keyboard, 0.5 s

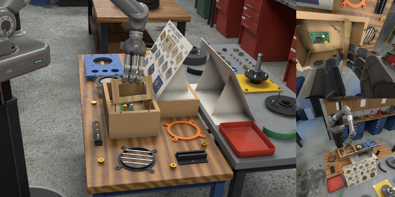R -45 673 1454, -8 92 -39, 19 -37 -91, 6, tips 0 -17 175, 30 12 178, 0 12 178, -30 12 178. Base. Camera 1694, 2 47 88, 100 -5 0

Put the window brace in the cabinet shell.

> a1 f2 w4 i1 x6
